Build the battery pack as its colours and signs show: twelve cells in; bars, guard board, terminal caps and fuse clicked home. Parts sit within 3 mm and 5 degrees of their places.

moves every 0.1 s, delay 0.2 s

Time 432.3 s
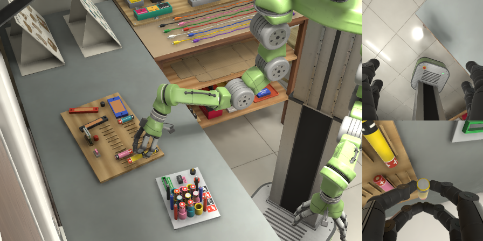C545 R463830543463585462524469408013t519487646i518516646m482505643r482495643e551801595 L605817453500600500407500536126t518574647i518426647m482426647r482574647e640780517

R542477469496518456500
R543479469498517455500
R543482469501515456500
R542488470504512458500
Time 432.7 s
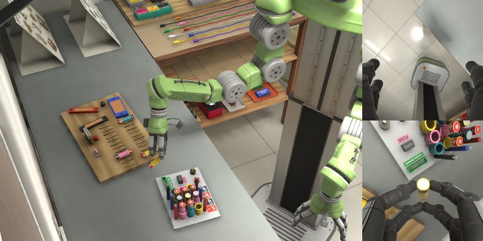C545 R481821530507591458475461411013t519487646i518516646m482505643r482495643e542784588 L605817453500600500407500536126t518574647i518426647m482426647r482574647e640780517

R539494472506509462500e479474480
R531498478506506471500e483488483
R521500486505504481500e488496487
R511500494502502490500
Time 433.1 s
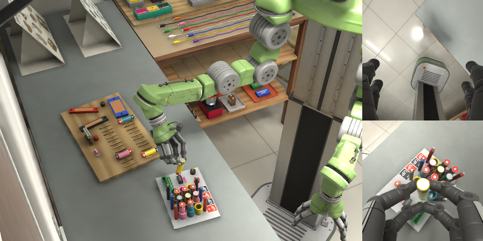C545 R498817518549577460446490416013t519487646i518516646m482505643r482495643e534773581 L605817453500600500407500536126t518574647i518426647m482426647r482574647e640780517

hold
hold
hold
R501505501
